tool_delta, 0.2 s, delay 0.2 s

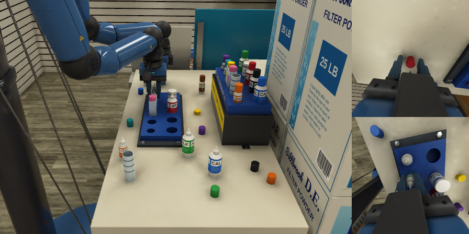R -77 505 1049, 0 99 15, 100 0 1, 24. L -53 546 1280, 0 100 0, 0 0 -100, 42. Base. Camera 566, 1 50 87, 100 -1 0

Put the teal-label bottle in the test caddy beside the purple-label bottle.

R498501510499501500515 L500501502500500500460 B500500500
